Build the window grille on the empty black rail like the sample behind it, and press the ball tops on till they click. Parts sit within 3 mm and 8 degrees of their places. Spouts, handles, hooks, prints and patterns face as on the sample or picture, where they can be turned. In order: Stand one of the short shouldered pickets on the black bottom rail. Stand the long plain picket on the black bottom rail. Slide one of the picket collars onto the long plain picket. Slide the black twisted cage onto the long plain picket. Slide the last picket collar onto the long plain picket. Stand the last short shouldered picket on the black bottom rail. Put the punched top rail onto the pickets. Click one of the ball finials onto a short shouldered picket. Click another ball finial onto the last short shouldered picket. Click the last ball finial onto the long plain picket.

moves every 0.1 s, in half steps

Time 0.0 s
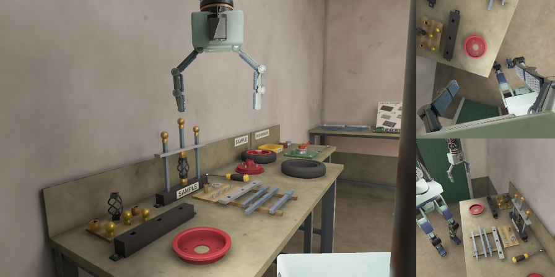C509 R505510385501600500600499498138e550419312

hold
B501499503
B504497512
B509493523
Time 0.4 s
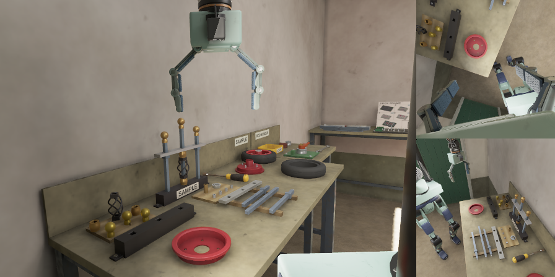C509 R504510385501600500600499500138e551419312

B514490535
B518487546
B521484555
B524482563
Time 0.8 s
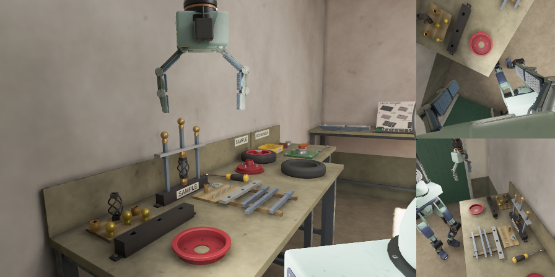C509 R497510384501600500599499515138e553419318

B526481568
B528480573
B529480575
B530479577
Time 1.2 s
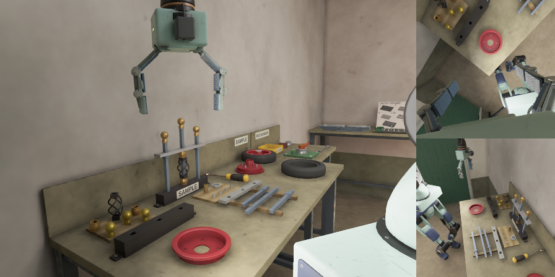C509 R486510381501600500593499537138e555419329

B529479577
B528480574
B526482568
B524483563
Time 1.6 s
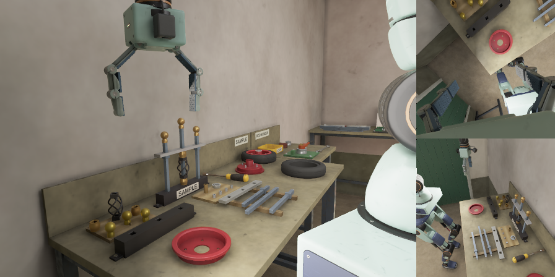C509 R476510375501600500583499556138e555419340

B521485555
B518487545
B513490535
B509493524
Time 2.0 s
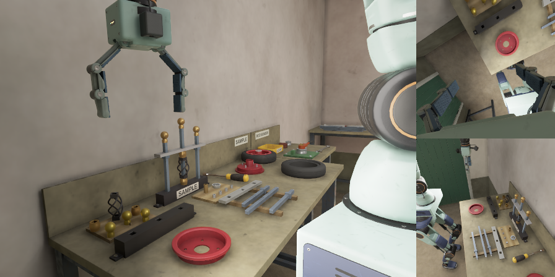C509 R471510371501600500575499567138e554419347

B505496513
hold
hold
hold
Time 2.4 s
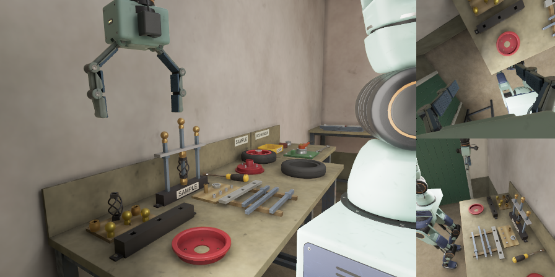C509 R470510370501600500574499567138e554419348

hold
hold
R509508513500504500460
R519518528497510500460
R532528547494516500460
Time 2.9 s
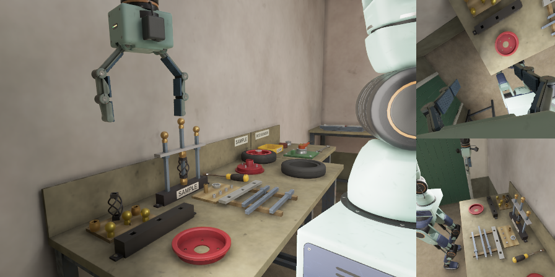C509 R472512373501600499576500565127e554419348

R541538560494520500460
R547544570493524501460
R551546575492526499460
R550546578493528498460
